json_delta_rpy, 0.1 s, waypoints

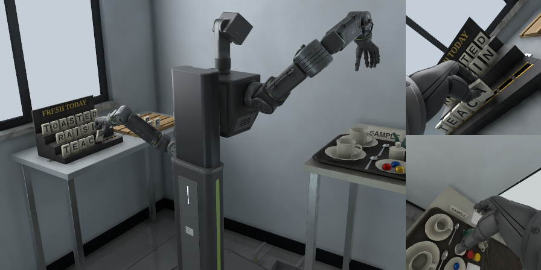R 360 -439 419, 0 0 -100, 100 0 0, 81, tips 13 -10 103, 18 89 104, 3 90 105, -11 90 102, -24 88 86. L -175 610 68, -18 45 -88, 11 -88 -47, 6, tips 12 -29 104, 20 -47 105, 6 -48 105, -9 -36 47, -18 -35 43. Base. Camera -1222 -1163 713, 67 67 -32, 70 -71 -3

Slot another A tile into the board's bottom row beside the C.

{"right": {"position": {"x": 0.5, "y": 0.0, "z": -0.1}}, "left": {"position": {"x": -3.1, "y": 8.0, "z": -1.7}, "rotation": {"roll": 0.6, "pitch": -3.0, "yaw": 1.6}, "grip": 0.00, "thumb": {"thumb_x": 1.6, "thumb_y": -15.8, "thumb_z": -5.9}, "index": {"index_x": -1.6, "index_y": 6.9, "index_z": -2.9}, "middle": {"middle_x": -0.9, "middle_y": 6.1, "middle_z": -2.5}, "ring": {"ring_x": 0.3, "ring_y": 0.2, "ring_z": 0.2}, "little": {"little_x": 0.7, "little_y": 1.5, "little_z": 1.3}}, "base": {"forward": 0.1, "left": -0.1, "turn_left": 0.0}}
